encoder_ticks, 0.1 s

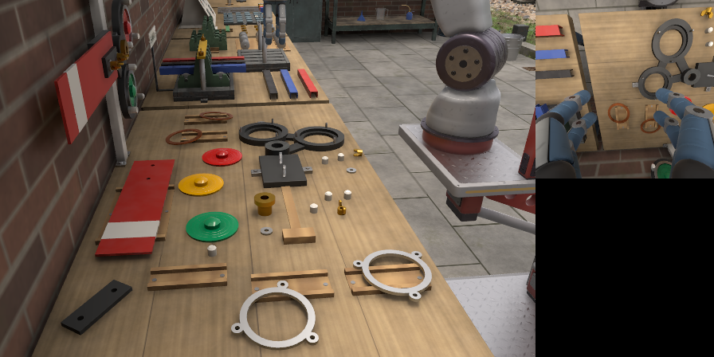R joints 42 22 96 2 63 -132, 691 -361 253, 1 3 -100, 3 100 3, 92, tips 18 -56 147, 18 52 147, -18 52 147, -18 -52 147. Torso joints 404. Base. Camera 833 1011 522, -8 -88 -47, -100 9 -1
2530,2294,3139,2068,2763,551,92,18,-56,147,18,52,147,-18,52,147,-18,-52,147,404,0,0,2048

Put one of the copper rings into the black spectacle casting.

2518,2323,3128,2077,2744,569,76,18,-49,147,18,41,143,-18,41,143,-18,-41,143,404,0,0,2048
